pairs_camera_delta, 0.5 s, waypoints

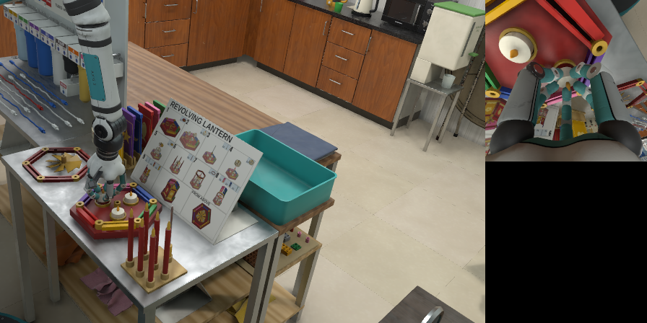R -411 91 1425, -24 75 62, -43 -65 62, 25, tips 0 -21 145, 22 -7 146, 13 17 145, -10 17 145, -20 -6 145. Base. Camera 1715, 14 -85 -50

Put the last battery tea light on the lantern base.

position x=-1 y=+10 z=+7 rotation rx=-0.1 ry=+0.0 rz=+0.0 grip=-15 thumb thumb_x=+0 thumb_y=+10 thumb_z=-4 index index_x=-17 index_y=+5 index_z=-9 middle middle_x=-8 middle_y=-12 middle_z=-8 ring ring_x=+9 ring_y=-14 ring_z=-9 little little_x=+14 little_y=+5 little_z=-8 | base forward=+0 left=+0 turn_left=+0.0
